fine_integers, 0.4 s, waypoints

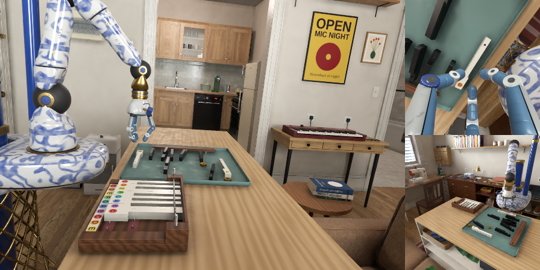R 334 74 959, 0 -2 -100, -100 2 0, 29, tips 0 -23 147, 20 11 147, -19 11 147. Base. Camera 431 -933 1209, 14 97 -22, 99 -13 8
33363,7409,95935,21868,-22396,196,2943,0,-2321,14668,1956,1138,14661,-1943,1095,14655,0,0,0

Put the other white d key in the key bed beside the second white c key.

32727,8865,89104,21947,-22597,49,2974,0,-2359,14667,1982,1156,14672,-1885,1114,14608,-7,-22,1
